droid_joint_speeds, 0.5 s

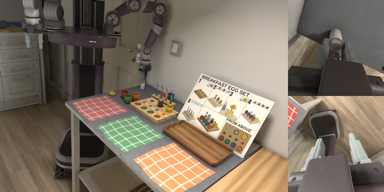R joints 8 -5 36 117 1 32 -8, 326 -222 1116, 0 1 -100, 0 -100 -1, 55. L joints 90 52 30 116 -1 -17 -32, 62 427 871, 0 -1 -100, 85 -53 1, 31. Torso joints 853. Base. Camera 1655 275 1474, -90 10 -42, 6 99 11

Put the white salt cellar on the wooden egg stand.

[0.00, 0.00, 0.00, 0.00, 0.00, 0.00, -0.01, 0.41, -0.06, -0.12, 0.00, 0.11, -0.01, 0.01, 0.05, 1.00, 0.000, 0.000, 0.000, 0.000]
